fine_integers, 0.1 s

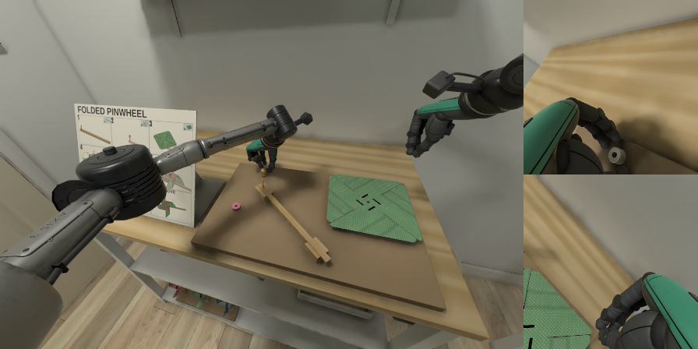R 653 -181 170, 0 1 -100, 97 24 0, 0, tips 15 41 124, 24 50 125, 6 50 125, -10 40 63, -21 39 57. L 701 191 35, -1 0 -100, -63 -78 1, 29, tips 15 -25 124, 24 -69 125, 6 -69 125, -10 -40 66, -22 -39 60. Base. Head 17 26. Camera 198 27 439, 72 26 -64, 28 -96 -7
65318,-18077,16975,-19288,-24735,-98,0,1500,4138,12388,2380,4975,12521,640,4995,12506,-991,4002,6273,-2102,3917,5667,70129,19113,3480,29553,-10515,-97,2865,1514,-2519,12401,2377,-6896,12524,608,-6872,12488,-993,-4011,6613,-2173,-3948,5964,0,0,0,2975,4539

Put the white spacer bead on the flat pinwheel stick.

65319,-18072,16969,-19286,-24736,-96,0,1507,4439,12285,2297,4709,12425,640,4732,12415,-992,4051,6060,-2102,4017,5467,70126,19120,3497,29550,-10514,-100,2702,1521,-2712,12402,2379,-6649,12523,606,-6677,12489,-999,-4088,6578,-2131,-3968,5971,-22,5,0,2966,4541
